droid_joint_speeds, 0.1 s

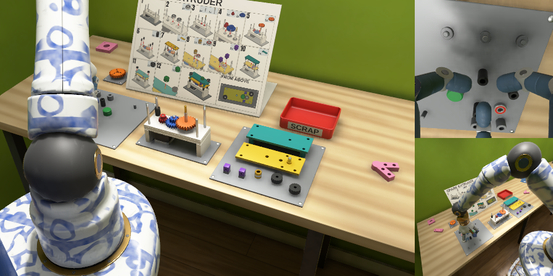R joints -19 41 16 95 -15 46 -17, 490 259 40, 1 0 -100, 51 86 1, 31, tips 0 -23 132, 21 12 133, -21 12 133. Torso joints 503. Base. Camera -343 -363 694, 75 25 -62, 31 -95 -1

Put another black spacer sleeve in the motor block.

[-0.02, 0.09, -0.03, 0.00, -0.02, -0.09, 0.02, 0.80, 0.000, 0.029, 0.000, -0.021, -0.011, 0.001, 0.021, -0.011, 0.001, -0.001, 0.000, 0.000, 0.00]
